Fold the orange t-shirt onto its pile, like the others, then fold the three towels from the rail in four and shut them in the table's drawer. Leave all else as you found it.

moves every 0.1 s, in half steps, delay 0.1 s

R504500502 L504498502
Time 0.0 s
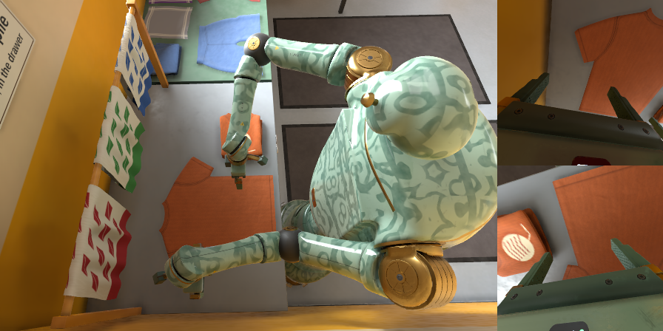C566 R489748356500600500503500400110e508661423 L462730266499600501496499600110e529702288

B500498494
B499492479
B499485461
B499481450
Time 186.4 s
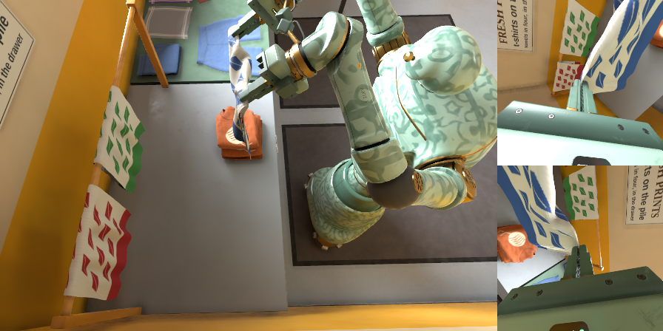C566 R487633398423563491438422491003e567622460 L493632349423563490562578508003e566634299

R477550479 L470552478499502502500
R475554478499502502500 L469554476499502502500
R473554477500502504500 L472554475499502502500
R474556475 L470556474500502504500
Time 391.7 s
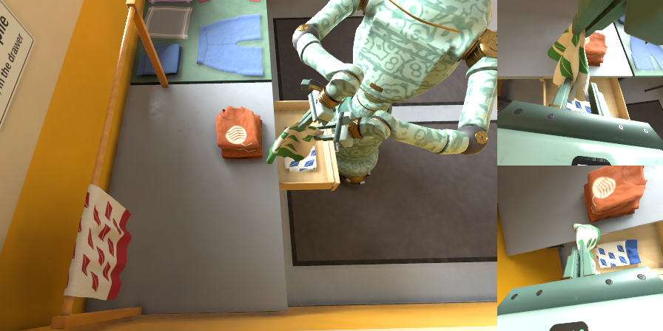C566 R540709382453587487497514599003e546684455 L557722385426562527526490596034e669699363

L505498504500500500490
L505500504500502500497
L503500503
hold
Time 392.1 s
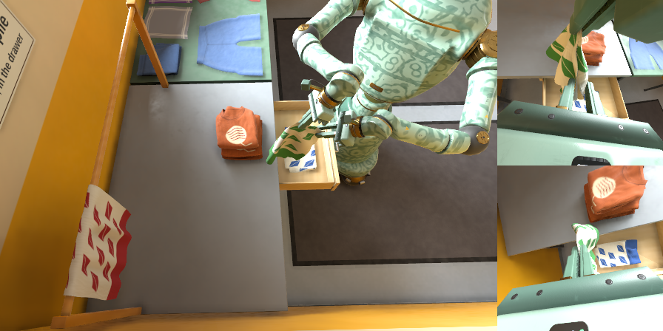C566 R540709382453587487497514599003e546684455 L558722386427562527527490596021e669699363

hold
L500502500500500500490
hold
hold
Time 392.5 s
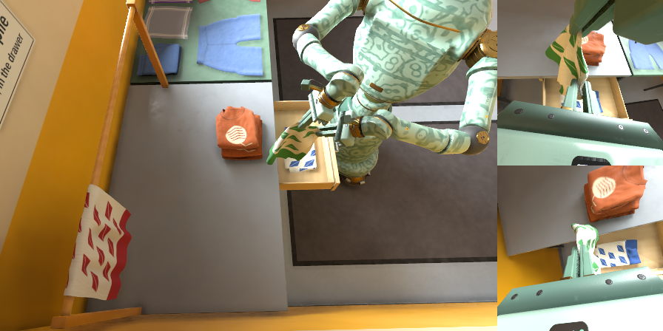C566 R540709382453587487497514599003e546684455 L558722385427562527527490596012e669699363

L501502503500500500494
L501502503500500500494
hold
L502502501
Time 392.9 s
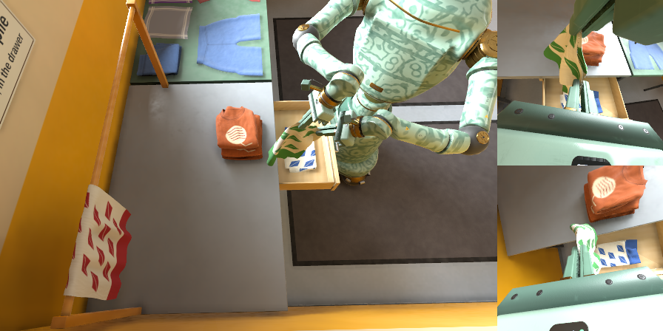C566 R540709382453587487497514599003e546684455 L558722386427562527527490596006e669699363

hold
L502502501500500500490
hold
hold
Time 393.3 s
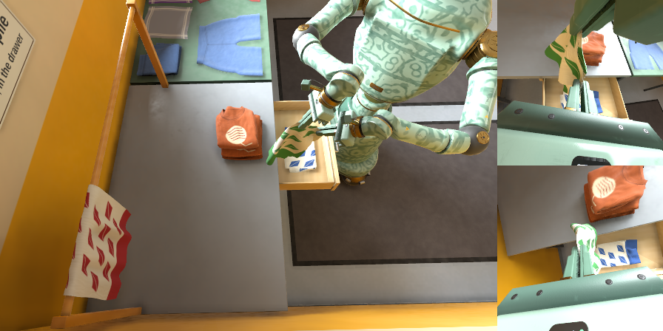C566 R540709382453587487497513599003e546684455 L558722385427562527527490596005e669699363

hold
hold
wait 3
R500504500497498497500 L504502502497498497500
R503506499497498492500 L507502499492494492500
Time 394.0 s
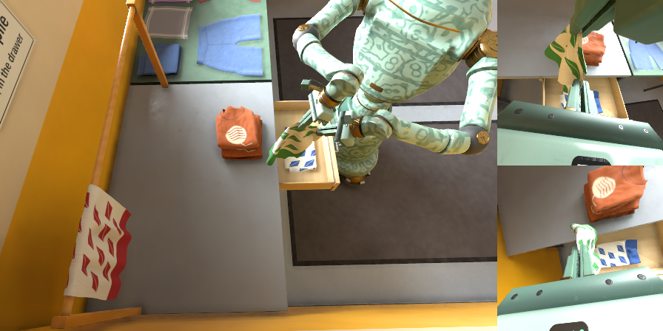C566 R540709382454588486497514599003e546685456 L558722385427563526526491596005e669699363

R503508499496498489500 L510502498490494489500
R503510499497498488500 L510502498488492488500
R505512498495496487500 L511502496488492488500
R505512498493496486500 L511500496487490485500
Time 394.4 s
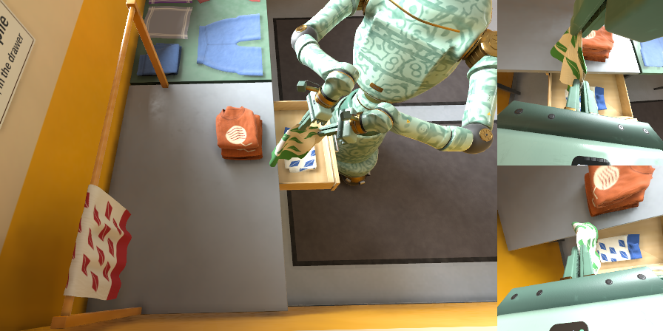C566 R541711382464591482496518598003e545687457 L560722384432572515519498598005e668694362

R505516498494496484500 L511500496485490485500
R506516496495496482500 L511500494483488484500
R506516496495496482500 L514500493483488484500
R506516496493496482500 L513500495484488482500
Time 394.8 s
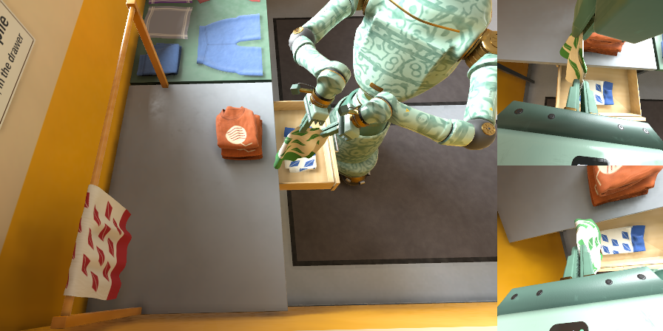C566 R542714381475594478496522597003e544691459 L563722383439579502512507599005e665687362

R505514498493494482500 L511500494484488482500e475452507
R507516499493494482500 L510498493481488483500
R508516497493496482500 L509498495483488484500
R506514496495496482500 L511500496484488482500
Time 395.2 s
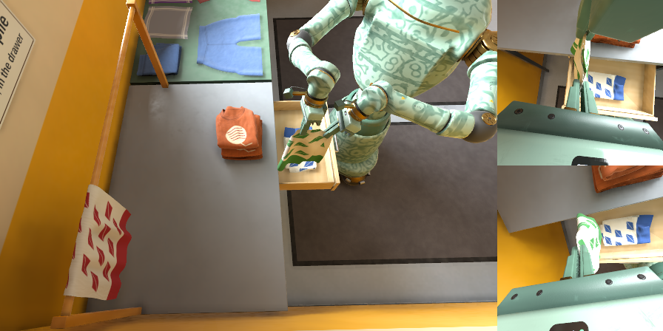C566 R543717380489595472496528596003e543695461 L565722382450586487505518598005e660679364

R505514498495496482500 L509500495485488485500
R505514498494496484500 L507500494487490485500
R505512498495496487500 L507500494487490485500
R505512498495496487500 L506500496488492488500
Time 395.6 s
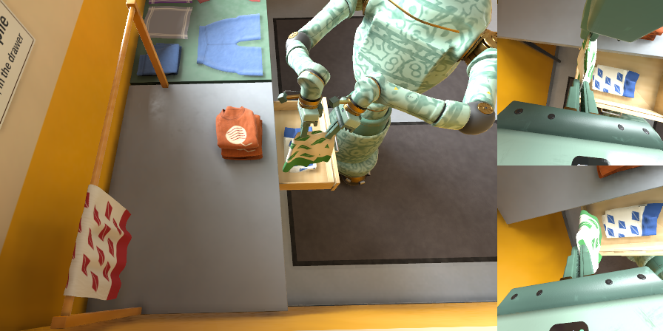C566 R544720379501595468497532595003e542699462 L566721380462589474500528596005e654673367

R505510498496498489500 L505500498489492491500
R503508499497498492500 L503500497491494492500
R503506499498498495500 L503500499493496495500
hold
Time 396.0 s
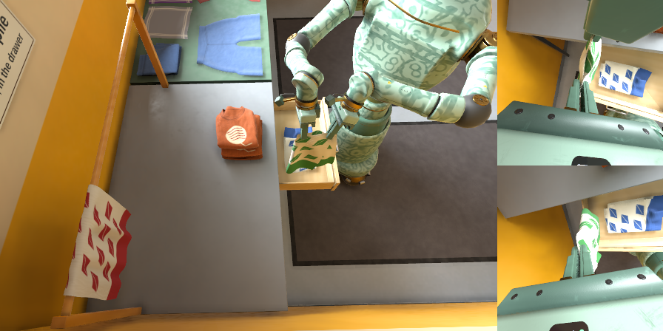C566 R544721379508594466497534594003e542701463 L567721380468589467497534594005e651670370

hold
hold
hold
hold
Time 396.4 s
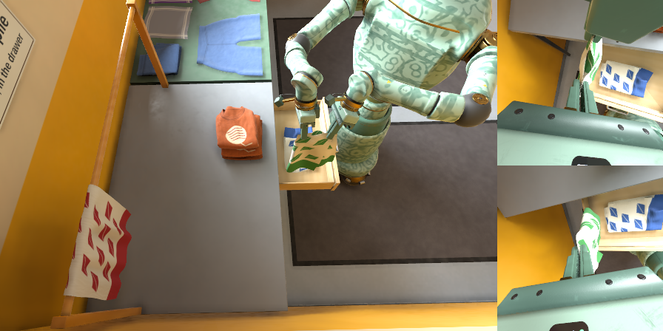C566 R544721379508594466497534594003e542701463 L567721380468589466497535594005e650670370

hold
hold
hold
hold
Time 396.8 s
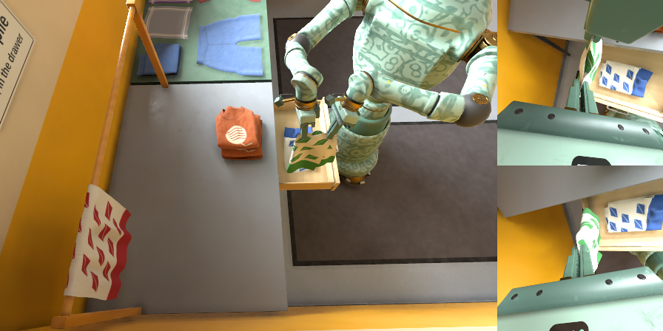C566 R544721379508594466497534594003e542701463 L567721380468589466497535594005e650670370

hold
hold
hold
hold
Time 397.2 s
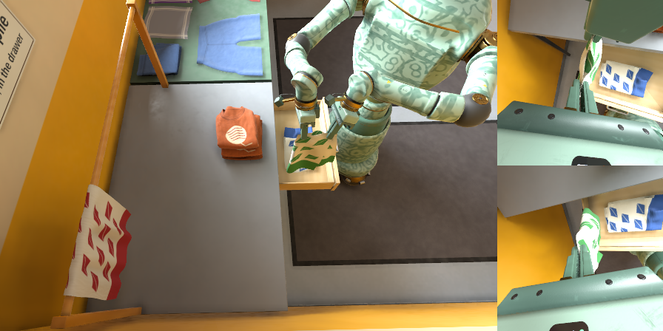C566 R544721379508594466497534594003e542701463 L567721380468589466497535594005e650670370

hold
hold
L502502501500500500525
hold
hold
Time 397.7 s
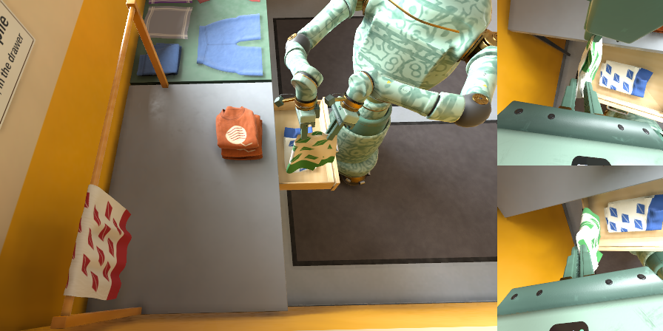C566 R544721379508594466497534594003e542701463 L567721380468589467497534594030e651670370

hold
L500500500500500500505
R501498503 L502500501501500503500
R499496502 L505502502502502505500
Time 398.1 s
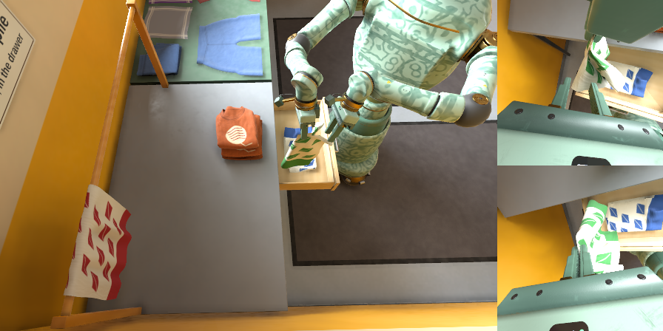C566 R544721379508594466497534594003e542701463 L567721380468589467497534594035e651670370

R498494499 L510502502504504506500
R498492499 L513502501503504508506
R497488501 L513502501504504511500
R497486503 L513502501505504513500
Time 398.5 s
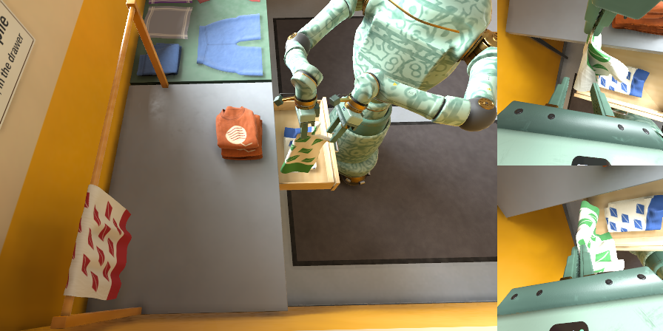C566 R543719379508594466497534594003e542699463 L570721380460587471498531595041e656672366

R495480502500502504500 L513504501506504516500
R494476504501502507500 L514508504506504520504
R495470507501502507500 L515512505506506522500
R494462508501502507500 L515514506507506525500
